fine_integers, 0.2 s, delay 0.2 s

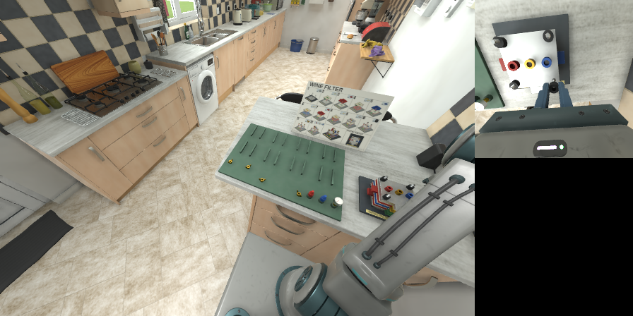R 503 -327 129, -1 0 -100, -3 -100 0, 18. Base. Camera -6 182 669, 59 27 -76, 42 -91 0
50285,-32709,12944,31364,-484,-144,1772,0,0,0

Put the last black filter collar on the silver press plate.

50245,-32720,11876,31362,-494,-140,663,1,1,1
